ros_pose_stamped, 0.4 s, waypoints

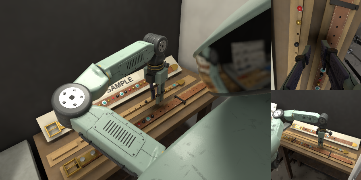R 605 -208 61, -1 0 -100, -98 -20 1, 23. Base. Camera 139 205 576, 67 -44 -60, -60 -80 -8
pose: {position: {x: 0.6050, y: -0.2075, z: 0.0612}, orientation: {x: 0.774, y: -0.633, z: -0.004, w: 0.002}}
gripper: {position: 0.0234}
base: {forward: 0.0000, left: 0.0000, turn_left: 0.000}

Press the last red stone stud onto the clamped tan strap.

pose: {position: {x: 0.6538, y: -0.2757, z: 0.0512}, orientation: {x: 0.737, y: -0.676, z: 0.001, w: 0.000}}
gripper: {position: 0.0227}
base: {forward: -0.0004, left: 0.0000, turn_left: 0.000}
